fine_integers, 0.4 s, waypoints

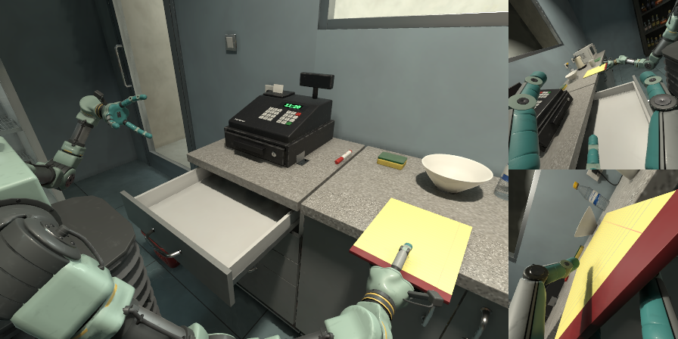R 632 -572 872, 100 -3 0, 0 0 -100, 48, tips 0 -32 147, 27 16 146, -27 16 147. L 457 288 1098, 23 -97 -7, -97 -23 5, 142, tips 0 82 147, 71 -41 147, -71 -41 147. Camera 68 -603 1372, 65 58 -48, 66 -75 -3
63181,-57225,87207,-11922,12322,-12298,4782,0,-3231,14678,2747,1603,14634,-2734,1585,14686,45687,28797,109777,14536,-10907,13033,14210,0,8202,14656,7111,-4104,14652,-7111,-4103,14652

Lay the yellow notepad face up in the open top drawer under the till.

63158,-57236,87188,-11919,12334,-12297,3777,0,-2732,14678,2401,1405,14634,-2285,1335,14686,45702,28778,109773,14532,-10917,13040,14210,0,8202,14656,7111,-4104,14652,-7111,-4104,14652
